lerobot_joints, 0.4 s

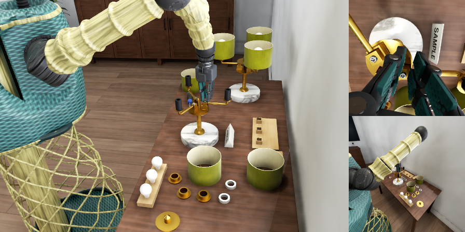R joints 130 39 27 115 -70 -49 15, 667 -273 222, 0 0 -100, 58 -81 0, 15. Torso joints 689. Base. Camera 0 -1370 937, 35 77 -53, 89 -46 -7
{"j1.pos": 130.3, "j2.pos": 39.1, "j3.pos": 27.1, "j4.pos": 114.6, "j5.pos": -70.5, "j6.pos": -49.2, "j7.pos": 14.9, "grip.pos": 14, "t1.pos": 688.8, "forward.pos": 0.0, "left.pos": 0.0, "turn_left.pos": 0.0}

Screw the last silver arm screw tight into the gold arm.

{"j1.pos": 129.5, "j2.pos": 40.4, "j3.pos": 28.7, "j4.pos": 115.1, "j5.pos": -72.1, "j6.pos": -50.5, "j7.pos": 1.0, "grip.pos": 0, "t1.pos": 688.4, "forward.pos": 0.1, "left.pos": 0.0, "turn_left.pos": 0.0}
